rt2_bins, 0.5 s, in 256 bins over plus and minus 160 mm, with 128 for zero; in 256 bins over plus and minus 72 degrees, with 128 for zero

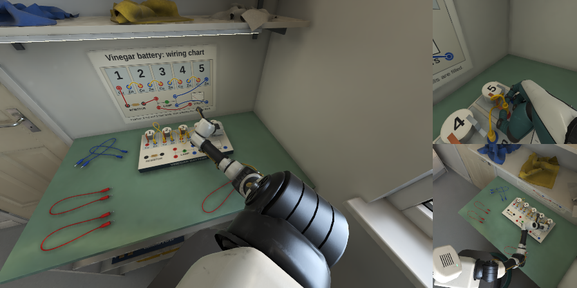R 498 -579 906, 54 -19 -82, -34 -94 0, 1, tips 20 34 107, 20 56 108, 6 45 63, -10 43 56, -22 42 51. Base. Head -50 45. Camera 52 -68 1483, 44 -54 -72, -77 -64 1

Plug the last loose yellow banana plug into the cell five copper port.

0 128 128 133 128 128 128 254 128 128 128 128 128 128 128 128 128 128 128 128 128 128 128 128 128 128 128 128
